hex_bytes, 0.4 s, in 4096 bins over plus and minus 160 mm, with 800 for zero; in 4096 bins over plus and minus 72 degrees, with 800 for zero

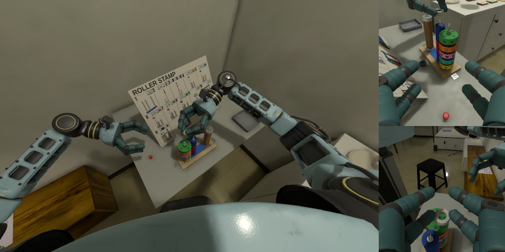R -10 369 239, -64 35 -69, -73 0 68, 17, tips 19 -16 131, 19 16 131, -19 17 132, -19 -17 131. L -178 422 231, 91 41 1, 1 0 -100, 59, tips 19 38 131, 19 -38 131, -19 -38 131, -19 37 131. Base. Head -9 55. Camera 588, 0 82 57, 100 0 0

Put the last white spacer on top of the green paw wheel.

7F97AF8A88308087F4D98800800800800800800800800800800800800800800800800800800770800800800800800800800800800800800800800800800800800
